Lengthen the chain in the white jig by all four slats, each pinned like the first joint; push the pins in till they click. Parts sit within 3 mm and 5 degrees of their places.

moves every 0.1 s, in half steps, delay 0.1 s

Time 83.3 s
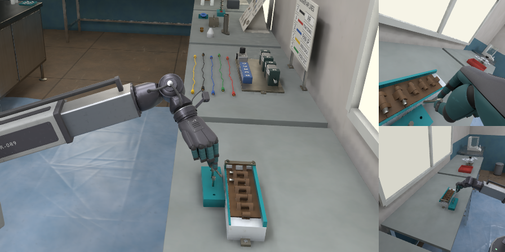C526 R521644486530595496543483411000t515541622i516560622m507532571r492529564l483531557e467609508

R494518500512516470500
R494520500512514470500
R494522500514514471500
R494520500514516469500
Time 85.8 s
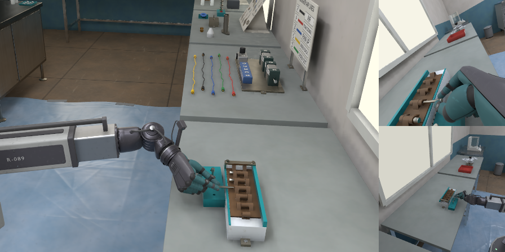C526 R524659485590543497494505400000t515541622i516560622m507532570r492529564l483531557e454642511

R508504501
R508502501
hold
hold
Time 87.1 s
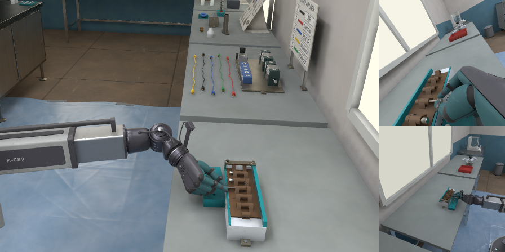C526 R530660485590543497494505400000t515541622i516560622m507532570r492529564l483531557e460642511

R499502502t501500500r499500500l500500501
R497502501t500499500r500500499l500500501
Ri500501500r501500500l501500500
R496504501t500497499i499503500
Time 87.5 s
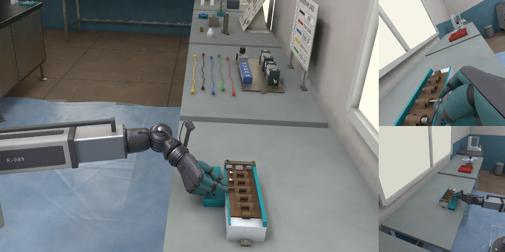C526 R530660485590543497494505400000t515539622i516562622m507532570r492529564l482531557e460642511

R489504501t500493500i499505501m500500504r500500503l500500502
R484502499500498500500t500493500m499501507r499501506l500499506
R482502496i500501500m499500509l500501510
R483502493500498500500t500497500m499502509l500501505
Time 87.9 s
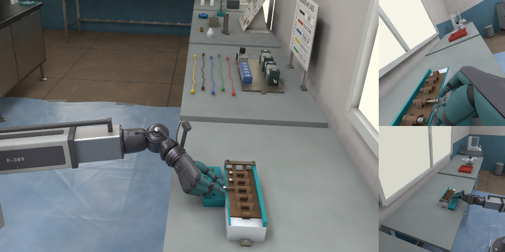C526 R527660485590543498495505400002t515532622i515567623m507533575r492529569l482530560e457642511

R487502487i500498500m500502506r500501503l500502508
R491502482500498500500m500503506r500501503
R497502482m500501503r500501503l500500504
R502502486498498499500m500502504r500501503l500501502
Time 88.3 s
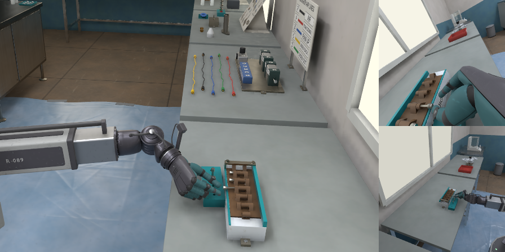C526 R524660481590543499497505400005t515531622i515565623m507535584r492531575l482532568e454642508

R508502494l501501502
R511502497r500500502
R515500499
R517500499
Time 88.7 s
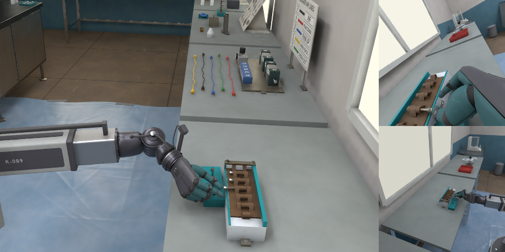C526 R526660480590543499497504400006t514530622i515565623m507537587r492532578l482532570e455642506

R519502500
R519504500
R519504500t504499501
R518504502
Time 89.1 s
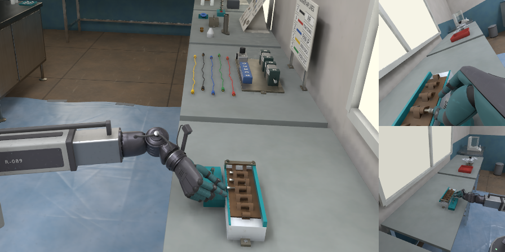C526 R529659480590543500498504400005t512531621i515565623m507537587r492531578l482532570e458642506

R518504502t505499501
R516504501t506499501
hold
Rt506499501
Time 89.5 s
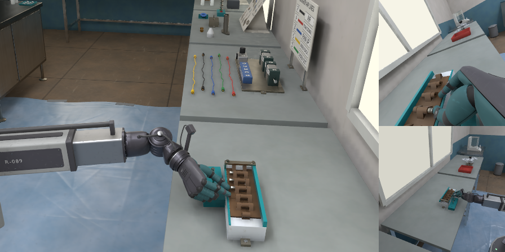C526 R531659480590543500498504400005t513531621i515565623m507537587r492531578l482532570e460642506

hold
hold
Rt505499501
R508504501
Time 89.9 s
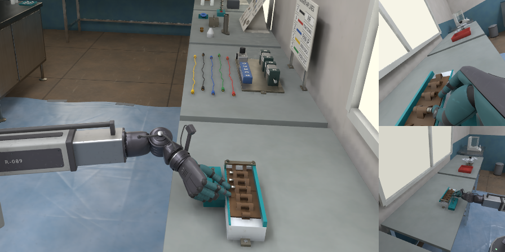C526 R531659480590543500498504400005t515531622i515565623m507537587r492531578l482532570e460642506

R513506500
R515506500t504498502
R516506501
R517506499
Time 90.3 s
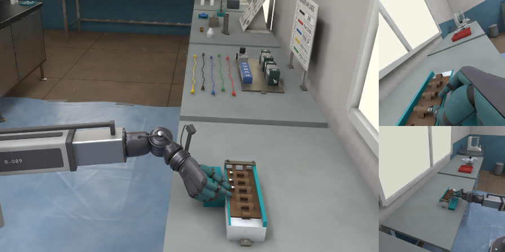C526 R531659480590543500498504400004t513532622i515565623m507537587r492531578l482532570e460642506

Rt507497502
Rt509497502
R516508501
Rt510497501
R508506502t511497501
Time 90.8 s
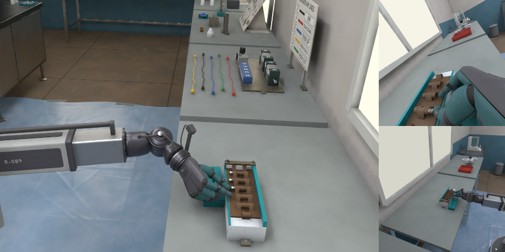C526 R531659480590543500498504400005t512531622i515565623m507537587r492531578l482532570e460642505

R491504501
R479500501499500504500t509496501i500501500
R473492504496496511500t501498500
R477486507491490522500t494500499
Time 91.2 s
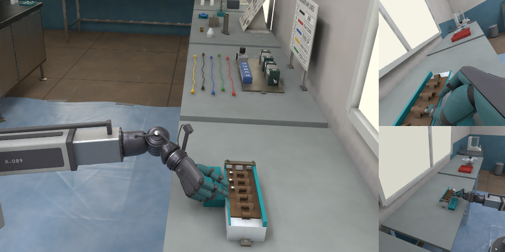C526 R528659480589545501499503400008t523528623i515565623m507537587r492531578l482532570e458641505

R489482509486486531500t493501499
R497480510482482536500t495501499
R499476510481480540500t497501500
R496476511482480543500
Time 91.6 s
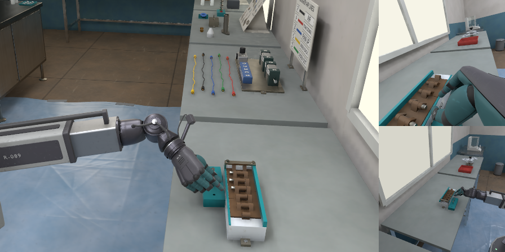C526 R525655482576565504511493401008t516529622i515566623m507537587r492531578l482532570e457633505

R498476512480480544500
R500478513480480542500
R501478515480478544500
R501484517480478544500
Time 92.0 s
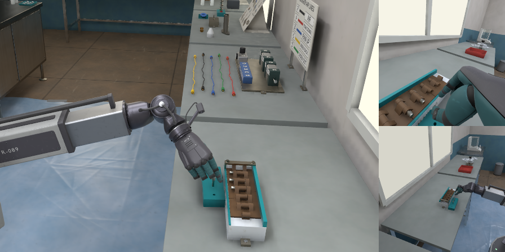C526 R524650484551586502529485406007t515529622i515566623m507537587r492531578l482532570e462620506

R502488520482480543500
R503494522482480543500
R506498527480478542500
R505500529480478544500
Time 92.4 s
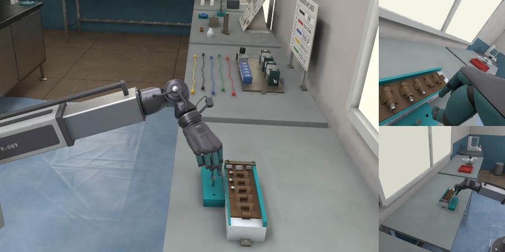C526 R524648488520598494549485414007t515529622i515566623m507537587r492531578l482532570e471611509

R506502527480480542500
R506504527482480543500
R507504530482480543500
R506506527484482537500
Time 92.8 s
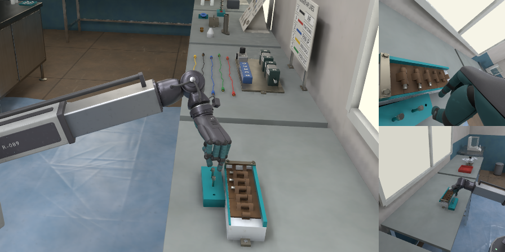C526 R524648494490598480566492425007t515529622i515566623m507537587r492531578l482532570e482608517

R503510522486486531500
R501516515489490522500
R501526509494494513500
R501526504
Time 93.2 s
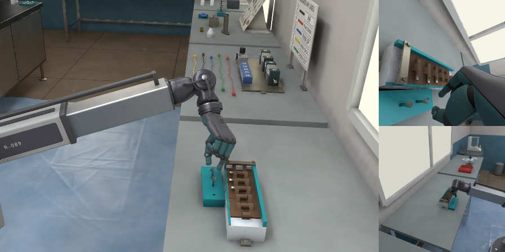C526 R524650497473591469574499433007t515529622i515566623m507537587r492531578l482532570e490609524

hold
R500504500500500500500
hold
hold
R500516500
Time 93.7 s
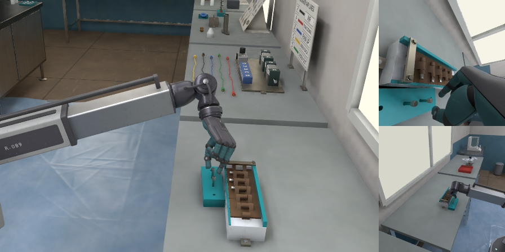C526 R524653497472591468574500433007t515529622i515566623m507537587r492531578l482532570e491612525

R501530498
R501534498
R498530499t500502500i500498500
R499518502t500506500i500495499
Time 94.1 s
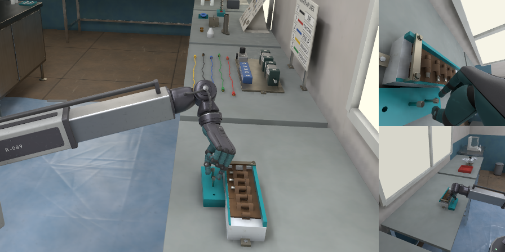C526 R524658497472591468574500433007t515529622i515566623m507537587r492531578l482532570e491616524

R499508502i501495499
R500504500t500505500i500497500
Rt500504500i500502501
Rt500505500
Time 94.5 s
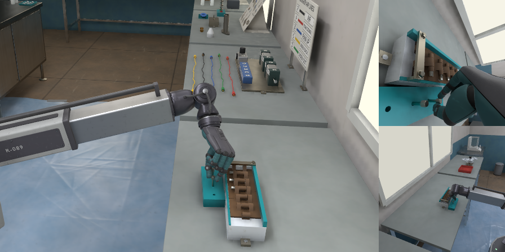C526 R524660497472591468574500433000t515535622i516561622m507537587r492531578l482532570e491618524

Rt500505500i500499500
Rt500505500i500496499
Rt500505499i501495499
Rt500502499i500501500
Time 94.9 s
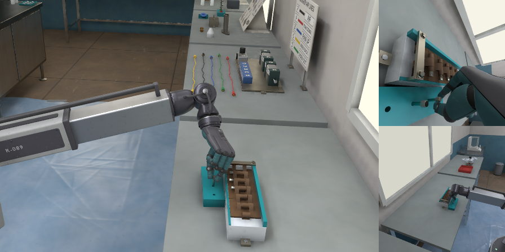C526 R524660497472591469574500433000t515539623i516561622m507537587r492531578l482532570e491618524

Rt501507497i501496500m500499498r500500499
Rt501512495i501491498m500498496r500499496l501499496
Rt501514494i502486496m500498496
Rm500498496r500499496l502499496
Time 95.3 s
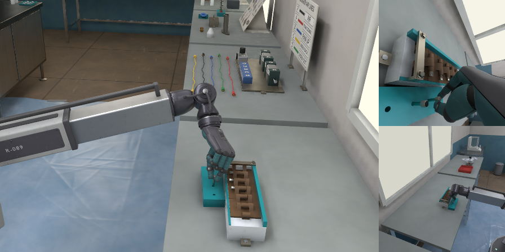C526 R524660497472591469574500433000t515540622i516560622m507537586r492531576l482532568e491618524

Rt502515494i502487496m500498496r500499496l502500496
Rt501512495i501490497m500499497l501500498
Rt500504499i500497500m501500500r500500501l500500501
R499500502t500499500i500501500m500501502l499500502
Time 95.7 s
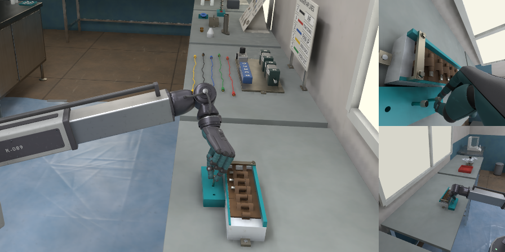C526 R524660497472591469574500433000t515540622i516559622m506536583r492530572l483531564e491618524

Rl499500502
Rt500499500
R502500501i500501500l500500501
Rt500497500i499503501
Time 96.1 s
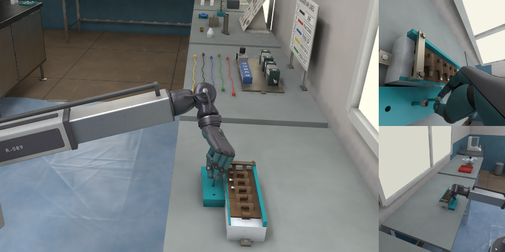C526 R524660497472591469574500433000t515538622i516561622m506537585r492530575l482531566e491618524

Rt500491499i499507501r500501501l500501502
Rm500500501r500501502l500501502
Rt500494500i500503500r499501502l500501502
Ri500499500r499500502l500501502
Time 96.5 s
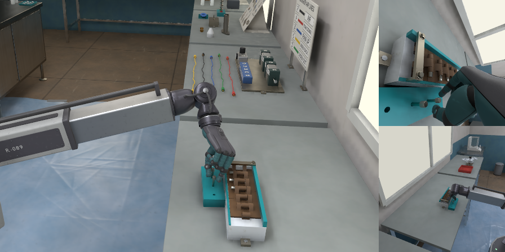C526 R524659497472591469574500433007t515530622i515567623m506537586r492531576l482532568e491617524

hold
R499502502i500499500m500500501l500500502
R499502504
R500504506t500503500i500499500
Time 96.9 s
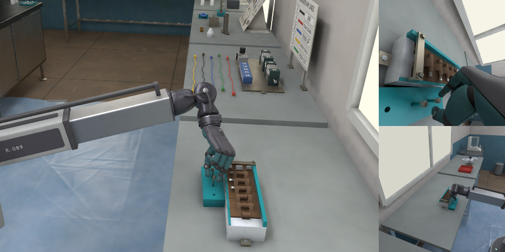C526 R524659497472591469574500433008t515529622i515566623m506537586r491531578l482532569e491617524

Rt500506500i501495499
R501504503
Rt500505500i500498500
Rt500504500i499502501
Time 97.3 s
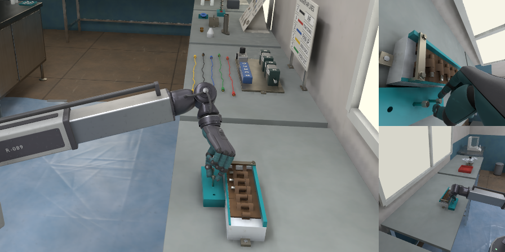C526 R524660498472591469574500433000t515534622i516561622m506537587r491531578l482532570e491618525

Rt500504500
Rt500505500i500498500
Rt500505500i501496499
Rt500505500i501495499
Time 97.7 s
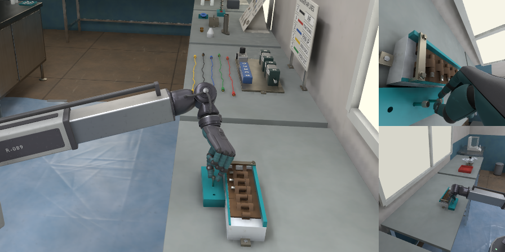C526 R524660498472591469574500433000t515539622i516562622m506537587r491531578l482532570e491618525

Rt500501499i500501500
Rt500506497i500497500m500499498r500500498l501500500
Rt501511495i501492498m500498496r501499496l501499497
Rt501511495i501489497m500498496l502499496
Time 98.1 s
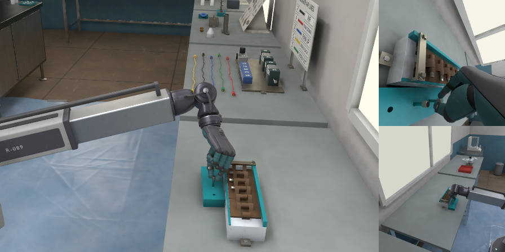C526 R524660498472591469574500433000t515540622i516562622m506537586r491531578l482532569e491618525

Rm500498496r500499496
Rm500498496r500499496l502500496
Rt501508497i501493498m500499497l501500498
Rt500503499i500498499m500500501r500500501l500500501
Rt500499500i500501500m500501502
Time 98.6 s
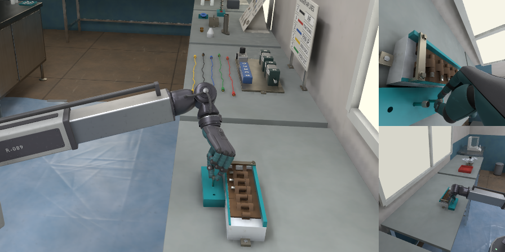C526 R524660498472591469574500433000t516540621i516560622m506536583r492530573l484531564e491618525

R500500500
Rt500499500
R499500502t500499500i500501500l500500501
Rt500498500i500502500
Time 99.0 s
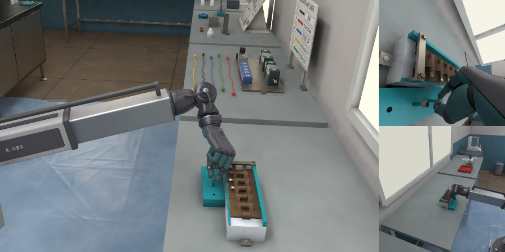C526 R524660498472591469574500433000t515539622i516562622m506536584r492530575l483531566e491618525

hold
R500502500t500495500i500504501m500500501r500501501l500501502
Rt500492500i499505501r500501502
Rm500500501l500501503
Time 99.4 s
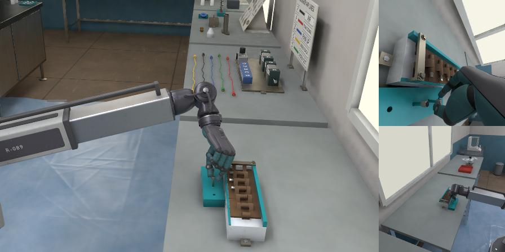C526 R524659498472591469574500433001t515535622i516565622m506536585r492531576l483531567e491617525

Rm500500501
R498502499i499500500m500500501r500500501l500501502
R496502499t500502500i500501500m500500501l499501502
R496504499t500505500i501497500
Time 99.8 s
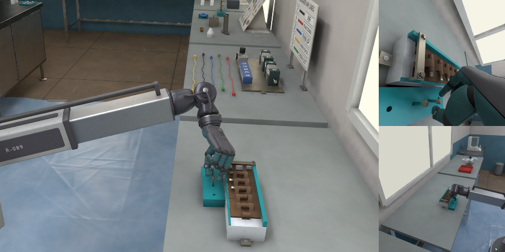C526 R524659498472591468574500433008t515530622i515568623m506536586r492531578l482532569e491618525

R498506499l500500501
Rt500504500i500497500
Rt500503500i500496499
Rt500503500i500495499
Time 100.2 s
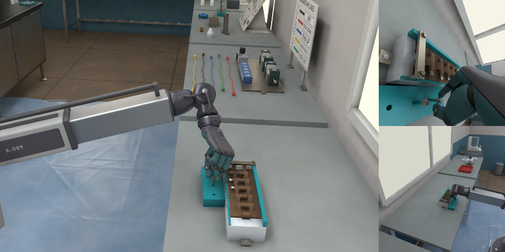C526 R523660497472591469574500433001t515535622i516565623m506536587r492531578l482532570e490618525

Rt500503500i500499500
Rt500503500i500502500
Rt500503500i500501500
Rt499504500i500498500
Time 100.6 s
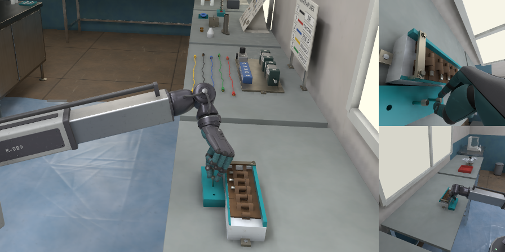C526 R523660497472591469574500433000t515538622i516563622m506536587r492531578l482532570e490618525

Ri500499500
Rt499500500i500503501
Rt501505498i500499500m500499499r500500499
Rt501513495i501490498m500498496r500499496l501499497
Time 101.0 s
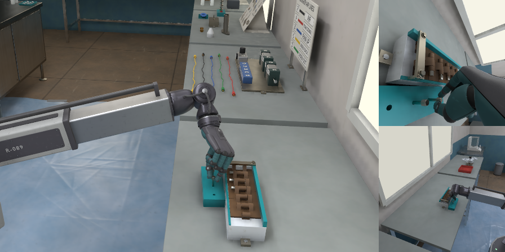C526 R523660497472591469574500433000t515539622i516564623m506537587r492531578l482532570e490618525

Rt502517493i502485496
Rm500498496r500499496l502499496
Rt501516494m500498496r500499496l502500496
Rm500498496r500499496l502500496
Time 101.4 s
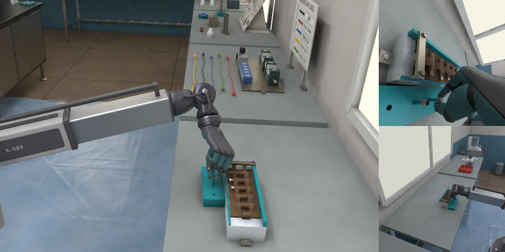C526 R523660497472591469574500433000t516541622i516561622m506536584r492530574l483531566e490618525

Rm500498496r500499496l501499496
Ri502487497m501498496r500499496l500499496
R499500502m501498496r500499496l500499496
R499490502m500499496r500499496
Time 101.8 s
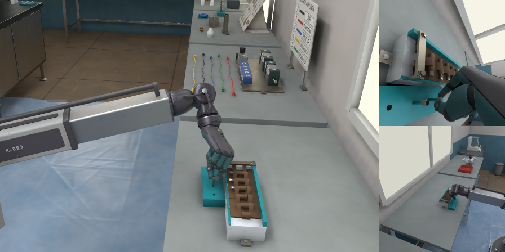C526 R523660497472591469574500433000t516542622i516562622m506535582r492529570l484530561e490618525

R500478500t501516493m500499496r500499496l500501498
R500466500
R500462500501500498500m500499496r500500497l500501499
R497464497505504491500
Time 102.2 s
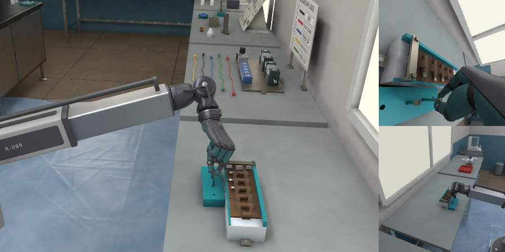C526 R523654497472591469574500433000t515541622i516561622m506535579r492528566l483531558e490614525

R495468490508510482500m500499496
R494476486510512474500m501499496r499501498
R494482486511514472500
R492484485514514471500m500499496
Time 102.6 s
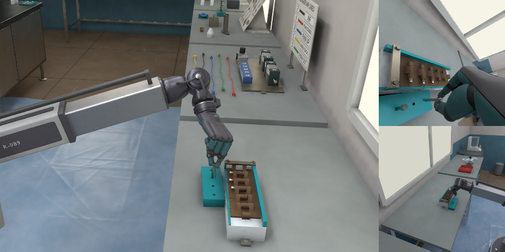C526 R523647495484596477569494428000t515542622i516561622m507534575r492528565l483531557e486607521

R492486485514514471500
R491488482512516470500
R492490480512516468500m500499497
R492494479512514468500
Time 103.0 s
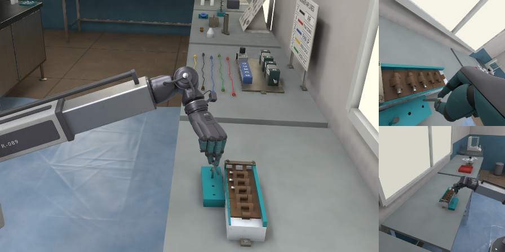C526 R522644492505599487558487419000t515542622i516561622m506534572r492528565l483531557e478605516

R492498479512514470500
R492500479514516471500
R492502479514516471500
R490506478512514470500t503512495i501493498r500500498l501500500
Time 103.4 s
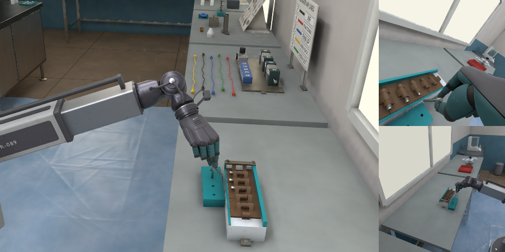C526 R521643487526596496544484412000t514542622i516561622m507533571r492528565l483531557e469607510

R492510480512514470500t502508497i500497499l501500501
R493512483512516468500m500500501r500501499l501500502
R493514483512516468500i501494499m500500502r500501500l501500503
R492518485512514470500t502507498
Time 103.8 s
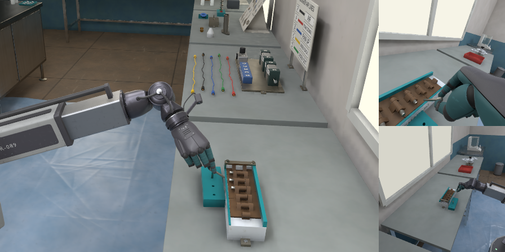C526 R520644483548588500530484406000t515543622i516564622m507533571r492529565l483531557e461613506

R494522487514514471500
R493524489514516471500
R494526492512516470500t501507497i501492498m500500501
R494526492512514470500
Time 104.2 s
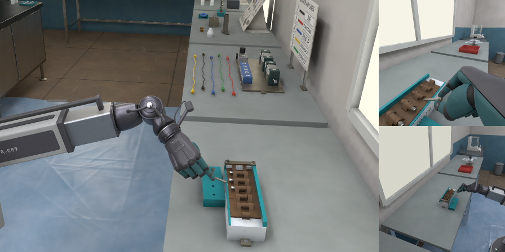C526 R519648480567575502516489402000t516542622i516564622m507533572r492529566l483531558e455621503

R494526492514514471500t501508496
R496526492514516471500m500499500l500500501
R496528492512516470500t501509497i501492499m500499499r499500498
R499528491512514470500l501500500
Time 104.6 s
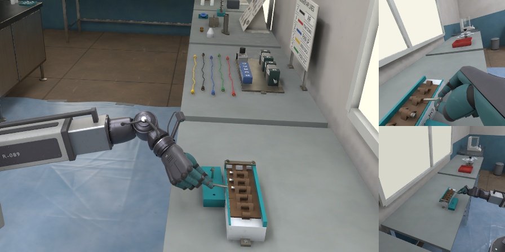C526 R519653478582557500503497400000t516543621i516563622m507533572r492529566l483531558e450631503

R504530493511514472500i501490498m500500498r500500497l501500499
R512532495508510482500t500509496
R520530498505504491500t500511495
R515520499t501511495
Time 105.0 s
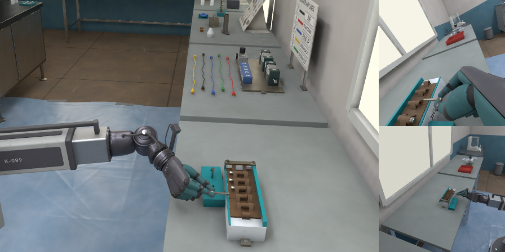C526 R520659476590543497495504400000t515542622i516563622m507533571r492529564l483531557e450641504

hold
Ri501490498
hold
R501502503t502512495
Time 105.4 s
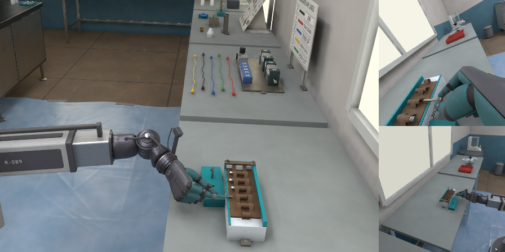C526 R522660476591542497494505400000t515542622i516562622m507533571r492529564l483531557e451643503

R505502504i502489498
R506500506
R507500504t501513494
R508502502i501489497
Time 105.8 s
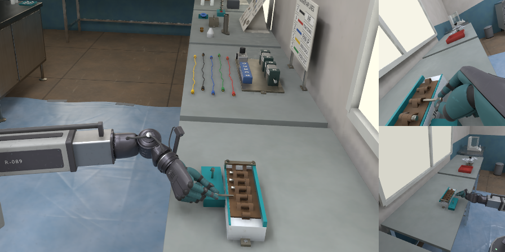C526 R523660476591542497494505400000t516542622i516562622m507533571r492529564l483531557e452642504

R506504500t501514494
R506504500i502488497
R508504501
R508502501
